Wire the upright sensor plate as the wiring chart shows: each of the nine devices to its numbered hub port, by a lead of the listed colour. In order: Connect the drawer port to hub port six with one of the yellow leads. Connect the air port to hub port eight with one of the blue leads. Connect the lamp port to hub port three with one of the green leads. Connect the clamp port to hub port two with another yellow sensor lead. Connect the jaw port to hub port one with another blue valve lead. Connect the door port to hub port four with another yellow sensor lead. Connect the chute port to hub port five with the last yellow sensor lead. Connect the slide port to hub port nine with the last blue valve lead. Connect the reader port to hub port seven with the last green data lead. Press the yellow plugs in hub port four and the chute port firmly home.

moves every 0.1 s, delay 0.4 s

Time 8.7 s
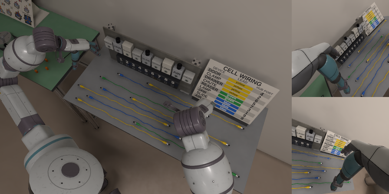C565 R550705318500600500576500564119t521486652i530630654m506630655e560702202 L419715401500600500423500436119t521514652i530370654m506370654e307728381

hold
R500498500e502503503 L500498500
R499493500e505507509 L499493500e498491498
R499486499e506506513 L499486499e496483496
R499480499e504501514 L499480499e495476495
R499475499e503496515 L500475499e495471494
R499471500500500499500e501493516 L500471500e495465492
R500475500e500491513 L500475500e495470493
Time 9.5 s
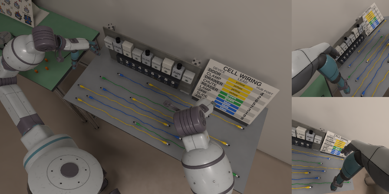C565 R550702318500600500576500565119t521486652i530630654m506630655e561704205 L419712401500600500423500436119t521514652i530370654m506370654e306724380

R500481500e500491508 L500481500501500499500e496478495
R500482501e500490507 L500482500e496479496
R500479501e499488508 L500479500e496475495
R500479500e499488507 L500480500e497475495
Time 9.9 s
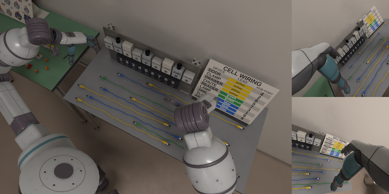C565 R549692318501600501576499565119t521486652i530630654m506630655e562702210 L419702401500600500423500436119t521514652i530370654m506370654e305713377

R500482499e499489506 L499482500e497477496
R500481500e499487505 L500480500e497476496
R500480501e499486506 L500479500e497474496
R500477500e498486508 L500478500e497471494
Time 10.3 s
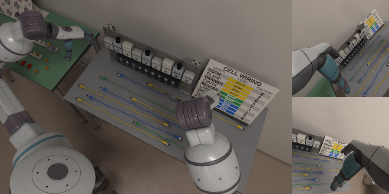C565 R550683318501600501576499565119t521486652i530630654m506630655e562697213 L419694401500600501423501436119t521514652i530370654m506370654e303703375

R500478500e498488508 L500478500e497473494
R500483500e499490506 L500483500e497478496
R500483500e499490507 L500482500e497476496
R501482501e498490508 L501481501e496473495
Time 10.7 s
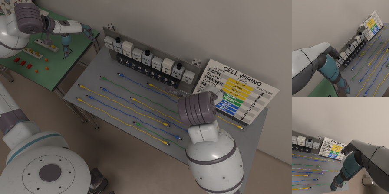C565 R549675318501600501576499565119t521486652i530630654m506630655e561692216 L419685400500600501423501436119t521514652i530370654m506370654e302692373

R501486501e498490505 L501485501e496475496
R501494501 L501494501499500500500e497484497
R501500501500500501500 Le499494499
R501503501499500501500
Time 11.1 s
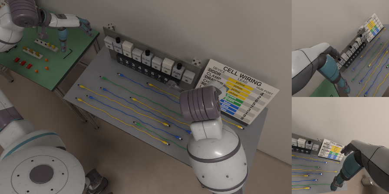C565 R550666318501600501576499565119t521486652i530630654m506630655e560687219 L419677401500600501423501436119t521514652i530370654m506370654e300681371

hold
hold
hold
B499499503
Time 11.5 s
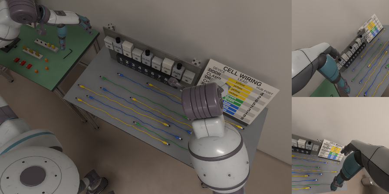C565 R550665318500600500576500565119t521486652i530630654m506630655e560685220 L419675401500600500423500436119t521514652i530370654m506370654e299674370

B494495513
B486488529
B478481545
L497497495501500500500 B472476558
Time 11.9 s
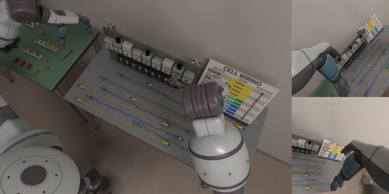C565 R550664318500600500576500565119t521486652i530630654m506630655e560685220 L419674401500600500423500436119t521514652i530370654m506370654e299674370

L497496494 B468472567
B467470570
B468471568
B471475561
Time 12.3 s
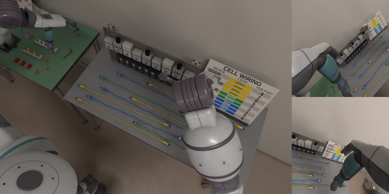C565 R537665326499600500568501573119t521486652i530630654m506630655e559685229 L398675393500600500432500427119t521514652i530370654m506370654e282674346

B477480550
B484486535
B492493518
hold
